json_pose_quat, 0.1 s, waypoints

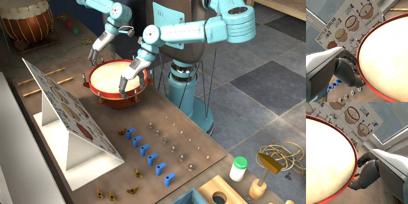R 498 -50 140, -2 -1 -100, 96 -27 -1, 60, tips 10 10 124, 19 85 125, 4 84 125. L 539 181 141, -2 1 -100, -100 8 2, 58, tips 10 -11 124, 19 -84 125, 4 -83 125. Base. Camera 1046 800 790, -52 -53 -67, -71 71 -1
{"right": {"position": [0.498, -0.050, 0.140], "rotation": [0.003, -0.796, -0.605, 0.008], "gripper": 0.060, "thumb": [0.010, 0.010, 0.124], "index": [0.019, 0.085, 0.125], "middle": [0.004, 0.084, 0.125]}, "left": {"position": [0.539, 0.181, 0.141], "rotation": [0.002, 0.677, -0.736, -0.011], "gripper": 0.058, "thumb": [0.010, -0.011, 0.124], "index": [0.019, -0.084, 0.125], "middle": [0.004, -0.083, 0.125]}, "base": [0.000, 0.000, 0.000]}

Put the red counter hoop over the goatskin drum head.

{"right": {"position": [0.497, -0.045, 0.143], "rotation": [0.000, -0.792, -0.610, 0.000], "gripper": 0.058, "thumb": [0.015, 0.010, 0.124], "index": [0.021, 0.083, 0.125], "middle": [0.004, 0.083, 0.125]}, "left": {"position": [0.538, 0.175, 0.143], "rotation": [0.004, 0.672, -0.741, -0.006], "thumb": [0.015, -0.011, 0.125], "index": [0.021, -0.082, 0.125]}, "base": [0.001, 0.000, 0.000]}
